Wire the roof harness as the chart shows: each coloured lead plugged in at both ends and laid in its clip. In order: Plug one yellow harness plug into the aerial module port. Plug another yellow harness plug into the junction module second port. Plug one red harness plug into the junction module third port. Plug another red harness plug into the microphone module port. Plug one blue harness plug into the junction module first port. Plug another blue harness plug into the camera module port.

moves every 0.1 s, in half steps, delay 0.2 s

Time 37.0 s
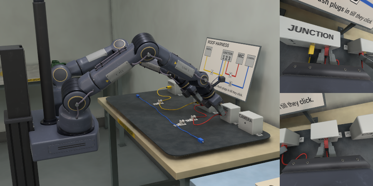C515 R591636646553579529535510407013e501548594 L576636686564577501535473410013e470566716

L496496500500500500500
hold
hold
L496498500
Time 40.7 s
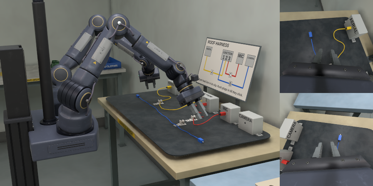C515 R560627601542579456419511442028e474531630 L507627748504580559599487511028e441535727

R475534462500530500500e523528518 L442534548502470504500
R481534464500524500500e523528514 L451534542502476504500
R488528471500516500500 L467526534500484502500
R496518478500508500500 L480516527500492500500
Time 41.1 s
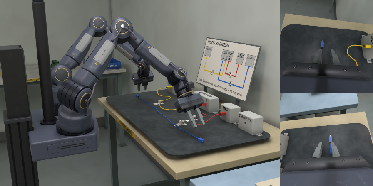C515 R555634593531579447408511462028e478536634 L495634759488580560594490532028e441538731

R501510482 L489508515
R501506490 L493504508
hold
hold
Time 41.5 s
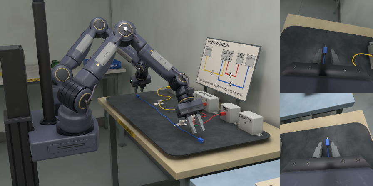C515 R555637590529579446407511465028e480539634 L492637763486580559593490536028e440539733

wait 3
L498498498
hold
hold
R500500498
R501506492502502500500 L498506504
R503514486 L495514508500502500500
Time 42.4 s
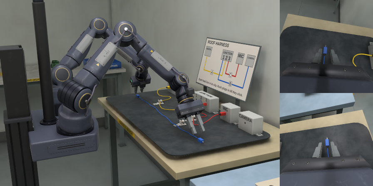C515 R555637589529579446407511465028e480539634 L492637763486580559593490535028e440539733

R503520486500502500500 L493520510
R501524490500502500500 L493522508500502500500
R500522494 L496522504
R498516496 L498516500
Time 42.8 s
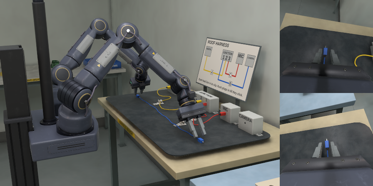C515 R556642587528580446406511467028e483541634 L491641766487579559593490534028e441540734

R498506498 L498508498
L498502498
hold
R498500498500500500472 L500498500500500500472
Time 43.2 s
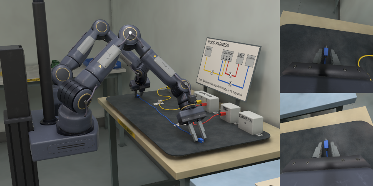C515 R556643587528580446406511467028e485543634 L491643766487579559593490534028e442542734

hold
hold
L498500498
L498500498
hold
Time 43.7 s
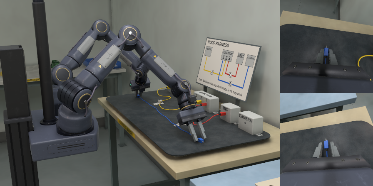C515 R556644587528580446406510467014e485543634 L491643766487579559593490534013e442542735

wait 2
R498488500 L496488498
R496472500 L496474498
R492450497 L494450496
R492434493 L493432489
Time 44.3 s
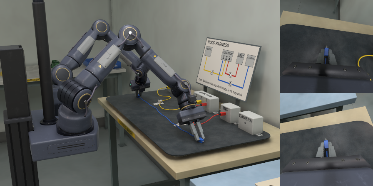C515 R556641587528580446406511467013e483541633 L491641765487580559593490534013e441540734

R504434478 L500432476
R519444459 L513444459
R537466437 L533464436
R552484420500498500500 L542484421
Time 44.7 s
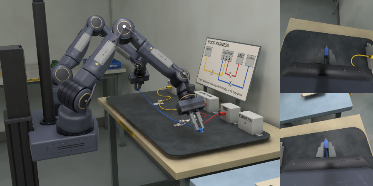C515 R557628582528580446406511467013e479534627 L491628760487580559593490534013e436534731

R559494410 L549494409502498500500
R561496408500498500500 L549496407
R557500412 L547500411
R550508422500496498500 L540508425
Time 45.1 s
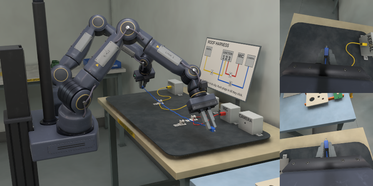C515 R568626567528580447406510466013e489537614 L500626744486579559593490535013e446537723

R534524446 L526524450
R516538473 L510540479500498498500
R505542490 L502546496
R500540498 L498544502
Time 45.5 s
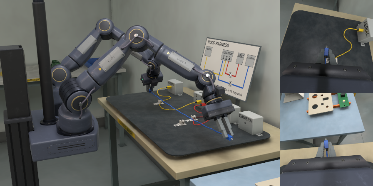C515 R578631552529580447407510464013e497544606 L508630730486579560593489535013e454542718

R498534500 L496536502
R498532500 L496534502
R496528500 L498530502
R496524502 L498524500
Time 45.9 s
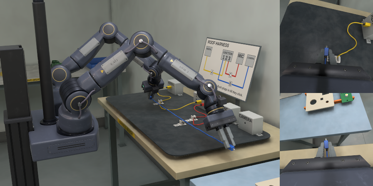C515 R578640552529580447407510464013e500549607 L508639730486579559593489536013e457546718

R496514504 L498514498
R496504504 L498506496
R496498506 L500500496
R496498506 L500498496
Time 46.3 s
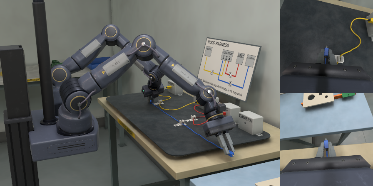C515 R578643552529580447407510464013e501551608 L508643730486579560593489536013e459548718

R498498504
hold
hold
hold
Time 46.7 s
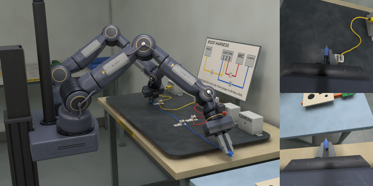C515 R577643553529580447407510464013e501551608 L509643729486579560593489536013e459548717

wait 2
L496500502
hold
L498498502
hold
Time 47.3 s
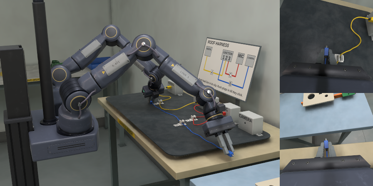C515 R577643553529580447407510464013e501551608 L509643729486579560593489536013e459548718

hold
R500496504498498500500 L498498498500504500500
R501496510498494500500 L500494496500508500500
R506494521498486502500 L505490490498514498500
R512490529496478502500 L509486485498520498500
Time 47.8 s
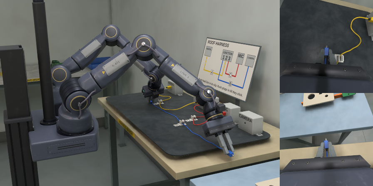C515 R578643554530579447408510462013e501550609 L509643729488579560594489533013e459547717

R515486537494472502500 L512482479500528498500
R519486544494468502500 L516480475500534498500
R520486548494464504500 L516478473498536498500
R520486550492464503500 L518478473498536498500
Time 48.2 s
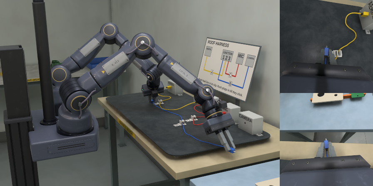C515 R581641560538578450415507447013e499548611 L511640725499580561598488517013e456543717

R520486550492464503500 L524480476498538496500
R518488548492464501500 L528486478498538496500
R515490545494462502500 L532490480498536498500
R513494545494462504500 L538494481500536498500
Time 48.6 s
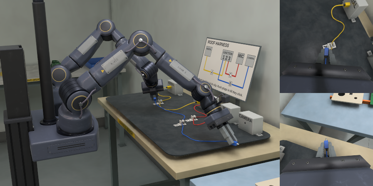C515 R586639570548577457433501426013e497545612 L516636720517580557598486490013e452540717

R513494543492462503500 L544496481500538496500
R511496543492464503500 L544498481498538496500
R511494545494464504500 L543496483498538498500
R511494543494462504500 L541496485498538498500
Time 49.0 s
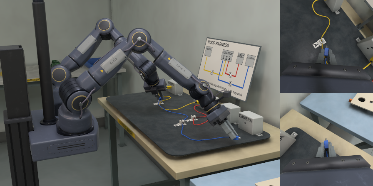C515 R589638581558576469459495409013e496543609 L526635715535580549590484460013e452540718

R511494543492462501500 L543498483498538496500
R509496543492464501500 L543498483498536496500
R509494547494462504500 L547498484498538498500
R509492543494464504500 L547498484498538498500
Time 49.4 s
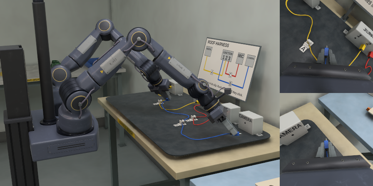C515 R592637589563576480483489402013e495541604 L535635712547579538577483439013e452542721

R507490545494464504500 L551498484498538496500
R505492546492464503500 L551500484498536496500
R507492547492462501500 L553500484498536498500
R507492545494464502500 L551500484498536498500
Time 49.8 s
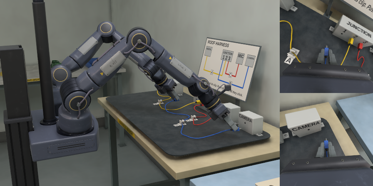C515 R594636600564577495514483402013e496541595 L548635708558579520555481418013e454546725

R507496535496472504500 L543500489498528496500
R508498525498482502500 L532502496498518496500
R507502515498490500500 L520504500500510498500
R507502509 L512502503500504500500
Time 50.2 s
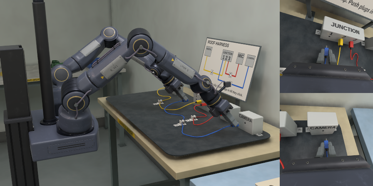C515 R596636608562578506534480408013e498544587 L558635706562578507536479409013e457553729

R502500502500500500500 L504500502
hold
R498498500
hold
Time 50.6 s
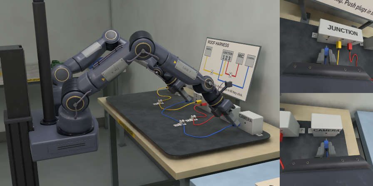C515 R597636609562578506535479409013e498545587 L560636706562578506535479409013e457555730

hold
R502498502 L502498502
R506496502 L506496504
R512496503 L512496507
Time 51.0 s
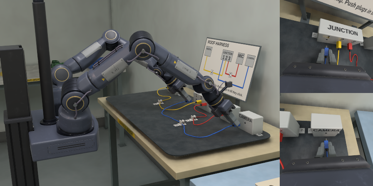C515 R598636609562578506535479409013e499546587 L560636706562578506535479409013e458555730

R516496505 L515494509
R516496505 L515496509500498500500
R514496507 L513496509
R512496507 L514496505
